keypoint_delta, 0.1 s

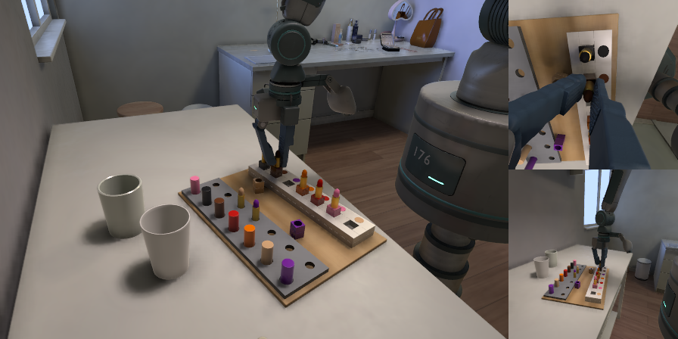R 67 351 659, 0 100 -1, 96 0 29, 12. Base. Camera 419, 1 50 87, 100 -3 0

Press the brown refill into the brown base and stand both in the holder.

R500507500512500504489500497 B500500500
